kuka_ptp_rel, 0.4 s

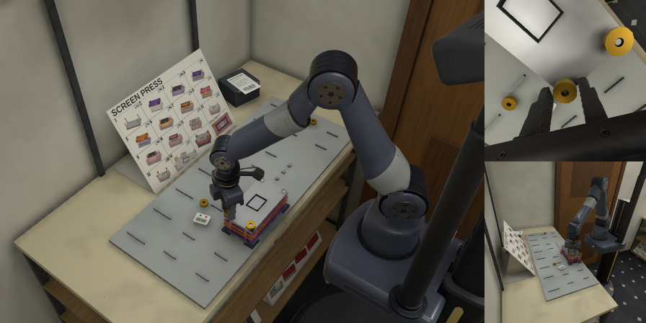R joints -25 39 93 0 48 145, 453 188 103, 0 0 -100, -87 49 0, 33. Torso joints 556. Base. Camera -93 852 1153, 42 -57 -71, -80 -60 -1

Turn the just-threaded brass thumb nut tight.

PTP_REL {A1 -0.02, A2 0.01, A3 -0.09, A4 -0.13, A5 0.14, A6 -47.71}
